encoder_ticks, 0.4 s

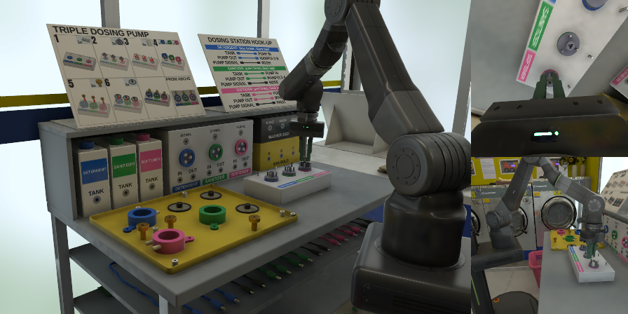R joints 45 49 72 0 60 35, 419 -457 101, 0 0 -100, 99 17 0, 12. Torso joints 468. Base. Camera 93 826 418, 40 -88 -24, -91 -42 1
2564,2602,2862,2050,2729,2446,12,468,0,0,2048

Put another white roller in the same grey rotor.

2563,2612,2870,2048,2706,2448,0,468,0,0,2048
